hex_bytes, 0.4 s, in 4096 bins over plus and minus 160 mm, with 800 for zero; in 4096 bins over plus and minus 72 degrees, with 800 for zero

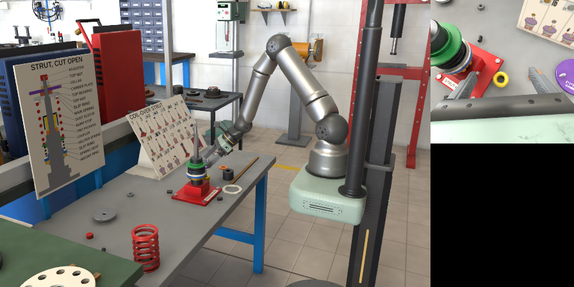R -36 652 1591, -70 71 -10, -14 0 99, 98. Base. Camera 1483, 0 34 94, 100 1 0

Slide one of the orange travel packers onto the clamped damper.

747B929FE7E0800829799800800800
